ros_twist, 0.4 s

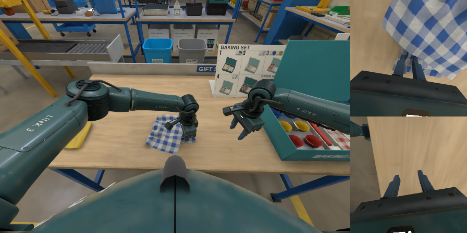R 421 -261 94, 1 0 -100, 95 30 1, 48. L 449 -52 15, -1 -1 -100, 97 23 -1, 20. Base. Head 0 49. Camera 107 0 551, 66 0 -75, 0 -100 0

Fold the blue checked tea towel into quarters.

right_twist: {linear: {x: 0.000, y: 0.000, z: 0.000}, angular: {x: 0.00, y: 0.00, z: 0.00}}
right_gripper: {position: 0.048}
left_twist: {linear: {x: 0.010, y: 0.002, z: 0.000}, angular: {x: 0.02, y: 0.01, z: 0.00}}
left_gripper: {position: 0.011}
cmd_vel: {linear: {x: 0.000, y: 0.000}, angular: {z: 0.000}}
head: {pan: 0.00, tilt: 0.00}
